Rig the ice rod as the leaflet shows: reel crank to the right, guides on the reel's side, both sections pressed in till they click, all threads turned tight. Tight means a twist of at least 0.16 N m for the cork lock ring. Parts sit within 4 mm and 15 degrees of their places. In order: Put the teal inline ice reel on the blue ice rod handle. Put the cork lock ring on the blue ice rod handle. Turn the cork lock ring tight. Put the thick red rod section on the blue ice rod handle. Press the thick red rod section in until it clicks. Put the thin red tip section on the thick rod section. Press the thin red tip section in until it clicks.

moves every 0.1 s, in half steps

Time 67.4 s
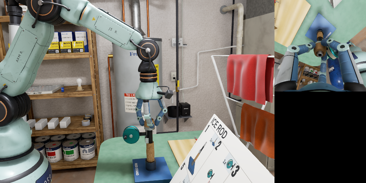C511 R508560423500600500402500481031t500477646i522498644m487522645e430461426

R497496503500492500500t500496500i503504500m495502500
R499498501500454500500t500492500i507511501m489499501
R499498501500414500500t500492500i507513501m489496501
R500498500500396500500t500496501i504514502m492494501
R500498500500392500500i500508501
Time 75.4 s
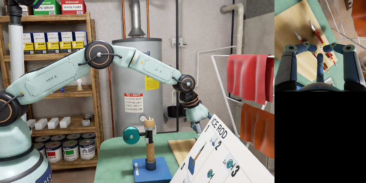C511 R571588454541591503550480416019t500482633i515509633m485508632e465501440

R517532501
R520536501500502500500i501500500
R517534501
R514528501
R508520500499500499500
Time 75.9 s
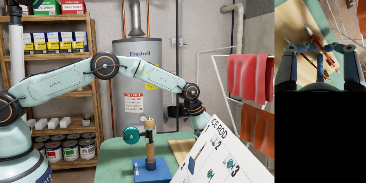C511 R575597455540592502549480415020t500482633i516509633m484509632e470511440

R506516500
R506508500
hold
R500502500
Rt500505500i495498500m504498500
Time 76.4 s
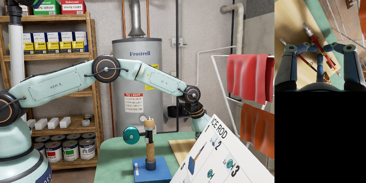C511 R576599454541591502549480415020t500482633i516509633m484509632e470513440

hold
Rt500505500i495497500m504498500
Rt500505500i500500499m504498500
Rt500505499i501500499m504498500
Rt500506499m505498500
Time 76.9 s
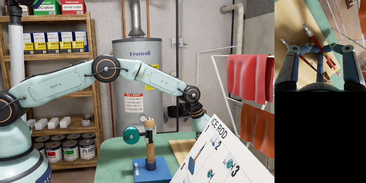C511 R576599455541591502549480415010t500489633i513508633m490506633e470513441

Rt500506499m505498500
Rt500505500m505497500
Rt500501499m501499499
Rt500504496i493495496m506497495
Rt500508493i488492492m511494490
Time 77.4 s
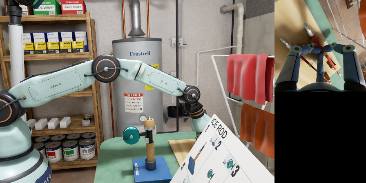C511 R576599455541591502549480415005t500492633i514509633m493504633e470513441

Rt500511492i485491489m514492488
Rt500507495i490494493m509495493
hold
hold
R500492500
